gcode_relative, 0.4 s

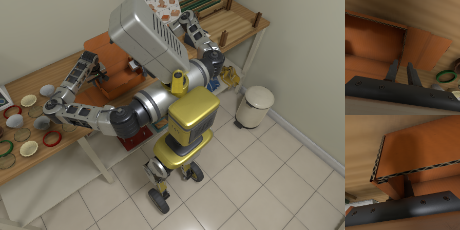R 521 -116 22, 48 0 -88, 1 100 0, 9. L 505 135 93, 21 -2 -98, 1 100 -2, 25. Base. Camera -356 372 1007, 40 -37 -84, -66 -75 2

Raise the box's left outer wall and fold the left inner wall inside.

T1 G91 G1 X0.0 Y0.0 Z0.0 A0.0 B0.0 C0.0 S6.5
T2 G91 G1 X7.8 Y87.3 Z15.6 A-13.4 B1.3 C-3.0 S0.0
